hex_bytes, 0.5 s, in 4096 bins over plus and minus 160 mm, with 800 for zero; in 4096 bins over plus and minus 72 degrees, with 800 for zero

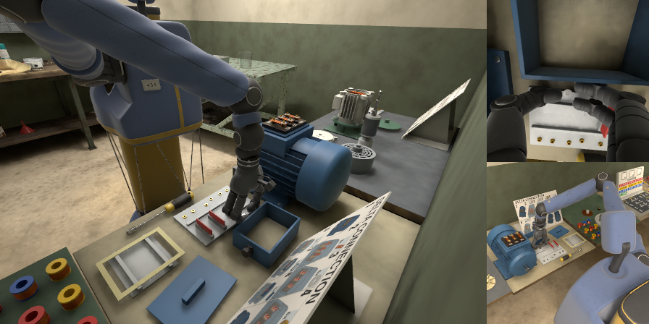R 19 511 553, 0 100 1, -63 0 -77, 18, tips 0 -21 158, 15 19 160, -15 19 160. Camera 534, 1 51 86, 100 -2 0

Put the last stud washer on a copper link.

80380687C800800800E2B800800800800800800800800800
